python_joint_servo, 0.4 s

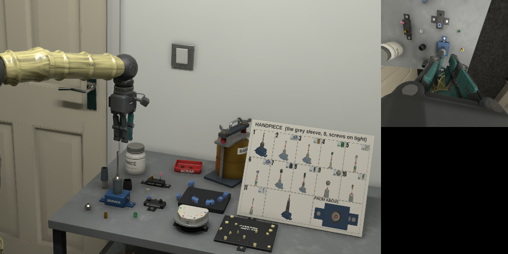R joints 155 38 40 107 -45 -80 77, 642 -228 258, -1 0 -100, -57 -82 1, 14. Torso joints 510. Base. Camera 562 -1902 896, 17 93 -34, 99 -16 5
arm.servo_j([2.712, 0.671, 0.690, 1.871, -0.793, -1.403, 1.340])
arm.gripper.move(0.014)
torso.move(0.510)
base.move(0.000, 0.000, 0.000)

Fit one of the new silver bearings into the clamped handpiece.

arm.servo_j([2.703, 0.671, 0.677, 1.891, -0.803, -1.374, 1.348])
arm.gripper.move(0.000)
